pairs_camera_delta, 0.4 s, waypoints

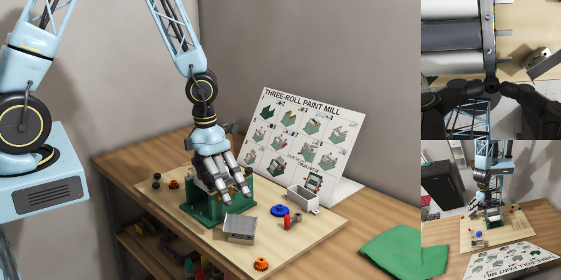R 2 122 1148, 8 93 37, 53 27 -80, 19, tips 0 -21 164, 30 125 157, 0 22 165, -30 126 156. Base. Camera 720, -6 -91 -41

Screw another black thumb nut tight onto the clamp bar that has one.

position x=+2 y=+2 z=+0 rotation rx=+2.8 ry=+48.9 rz=+21.8 grip=-15 thumb thumb_x=+0 thumb_y=+4 thumb_z=-1 index index_x=+0 index_y=+1 index_z=-1 middle middle_x=+0 middle_y=-2 middle_z=-1 ring ring_x=+0 ring_y=+1 ring_z=-1 | base forward=+0 left=+0 turn_left=+0.0
